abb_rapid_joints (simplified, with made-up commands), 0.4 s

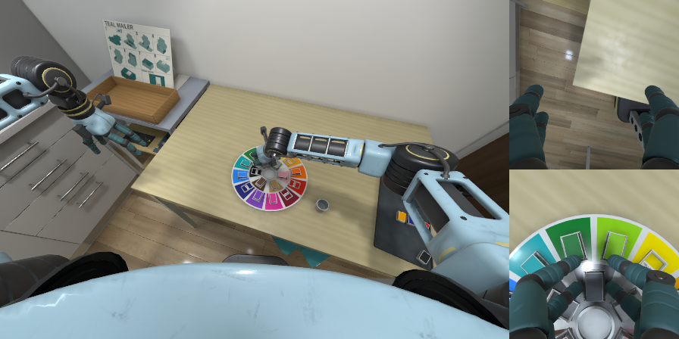R joints 69 22 -95 89 -131 61 -34, 533 -13 37, 39 16 -91, 37 -93 0, 30, tips 19 -23 131, 19 23 131, -19 22 131, -19 -22 131. L joints 107 81 -108 98 -88 88 -73, 439 444 195, 0 0 -100, 0 -100 0, 112, tips 19 66 131, 19 -66 131, -19 -66 131, -19 66 131. Torso joints 679. Base. Camera 122 5 611, 52 3 -85, 5 -100 0
T_ROB_R: MoveAbsJ [69.0,22.4,-95.3,88.7,-130.7,60.9,-34.5], v10, fine, tool0;
T_ROB_R: g_MoveTo 29.6;
T_ROB_R: Set_thumb [18.6,-22.6,131.0];
T_ROB_R: Set_index [18.6,23.2,130.7];
T_ROB_R: Set_middle [-18.6,22.1,130.7];
T_ROB_R: Set_ring [-18.6,-22.1,130.5];
T_ROB_L: MoveAbsJ [106.9,81.4,-108.1,98.5,-87.8,88.2,-73.3], v10, fine, tool0;
T_ROB_L: g_MoveTo 111.7;
T_ROB_L: Set_thumb [18.6,66.1,131.0];
T_ROB_L: Set_index [18.6,-66.1,131.0];
T_ROB_L: Set_middle [-18.6,-66.1,131.0];
T_ROB_L: Set_ring [-18.6,66.1,131.0];
Set_torso [678.6];
Set_base [0.0,0.0,0.0];

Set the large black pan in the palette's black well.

T_ROB_R: MoveAbsJ [71.7,29.2,-93.6,97.4,-129.0,65.0,-32.6], v100, fine, tool0;
T_ROB_R: Set_thumb [18.6,-22.7,131.0];
T_ROB_R: Set_index [18.6,23.3,130.6];
T_ROB_R: Set_middle [-18.6,23.1,130.9];
T_ROB_R: Set_ring [-18.6,-23.1,131.0];
T_ROB_L: MoveAbsJ [107.0,81.4,-108.1,98.6,-87.8,88.3,-73.2], v10, fine, tool0;
Set_base [0.1,-0.1,0.0];
